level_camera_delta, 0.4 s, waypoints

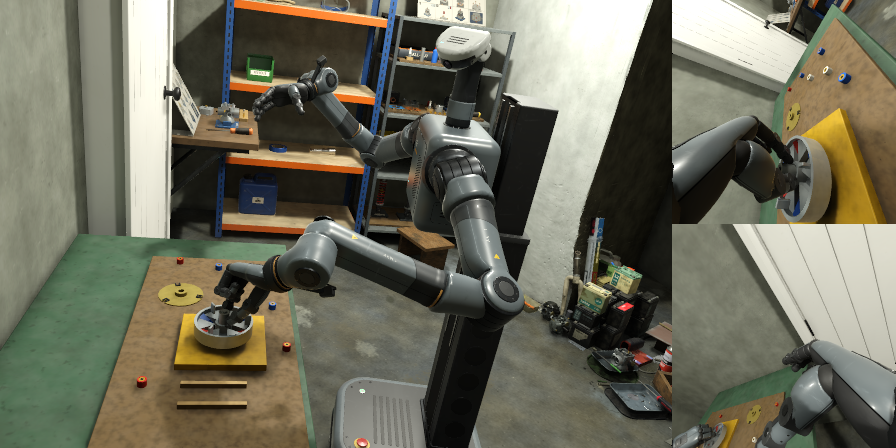R -116 297 1468, -2 38 -92, -100 5 4, 96, tips 17 -13 122, 29 106 124, 6 107 125, -18 107 121. L -130 565 868, -49 85 -17, 57 17 -80, 5, tips 17 -30 124, 24 -58 124, 6 -45 64, -14 -42 57. Camera 648, 5 38 92, 99 -13 0

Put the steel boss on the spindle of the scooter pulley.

R499500500 L499501499500500500501t500502500i500499500m500501500r500500500
